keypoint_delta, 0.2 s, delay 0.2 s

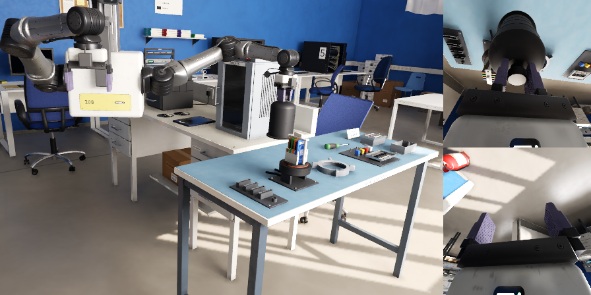R -364 158 1022, 0 100 0, 99 0 16, 94. L 290 257 1596, 0 100 0, 78 0 63, 31. Base. Camera 575, 1 30 95, 100 -5 0

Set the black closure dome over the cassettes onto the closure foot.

R500500500 L516433423477500481523500518 B500500500
